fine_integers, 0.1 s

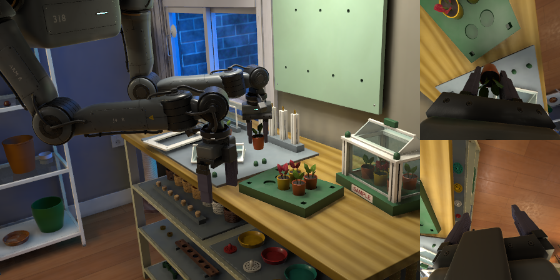R 463 22 176, 0 0 -100, 0 -100 0, 94. L 309 460 142, 0 0 -100, -85 -53 0, 40. Base. Camera 1068 -785 643, -58 75 -32, 80 59 -7
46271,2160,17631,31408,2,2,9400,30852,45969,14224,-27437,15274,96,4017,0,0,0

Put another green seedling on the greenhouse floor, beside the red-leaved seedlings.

46290,2190,17631,31416,1,0,9400,34738,42406,14724,-27361,15546,9,3597,0,16,-4
